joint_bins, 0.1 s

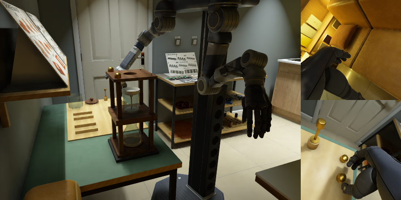R joints 94 68 -137 73 37 -62 137, 209 -602 56, 0 0 -100, -45 -89 0, 39, tips 15 20 124, 23 74 125, 7 74 126, -10 40 66, -21 39 60. L joints 84 -6 -8 123 17 -84 -27, 223 480 237, 0 0 -100, -70 -72 0, 96, tips 15 12 123, 21 -106 124, 4 -106 125, -13 -107 122, -28 -104 102. Torso joints 765. Base. Camera 853 857 547, -51 -80 -32, -85 53 0

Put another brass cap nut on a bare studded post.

127 126 128 126 127 129 128 104 128 128 128 128 128 128 128 128 128 128 128 128 128 128 128 128 128 128 128 128 128 128 255 128 128 128 128 128 128 128 128 128 128 128 128 128 128 128 128 128 128 128
